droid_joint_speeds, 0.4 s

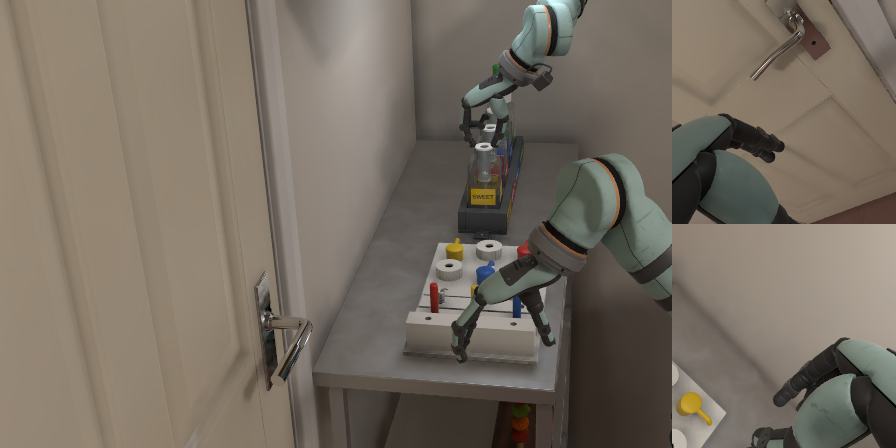R joints 68 81 -71 131 76 -90 115, 433 -273 205, -1 -2 -100, 97 -25 0, 12, tips 12 22 104, 12 57 105, 6 37 62. L joints 28 27 2 115 66 -127 65, 491 291 191, 0 1 -100, -100 -9 0, 81, tips 13 10 103, 18 -89 104, 3 -89 105. Torso joints 338. Base. Camera 649 1265 828, 2 -90 -44, -100 2 -7

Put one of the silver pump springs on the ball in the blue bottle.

[0.35, -0.85, -0.17, -0.24, 0.31, -0.73, 0.71, 0.85, 0.000, 0.000, 0.000, 0.000, 0.000, 0.000, 0.000, 0.000, 0.000, 0.00, 0.00, 0.00, 0.00, 0.00, 0.00, 0.00, 0.00, 0.000, 0.000, 0.000, 0.000, 0.000, 0.000, 0.000, 0.000, 0.000, 0.000, 0.000, 0.000, 0.000]
